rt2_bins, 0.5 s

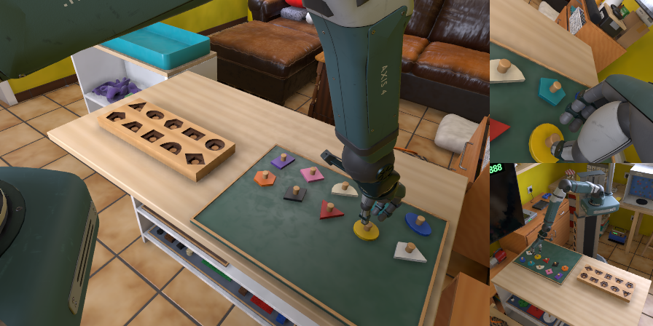R 233 -586 59, 0 0 -100, 26 -96 0, 23, tips 15 28 125, 24 66 125, 6 66 125. Base. Camera -133 -208 559, 74 -18 -64, -20 -98 5

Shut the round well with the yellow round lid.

0 128 127 109 128 128 128 220 128 133 129 128 125 128 128 125 128 128 128 128
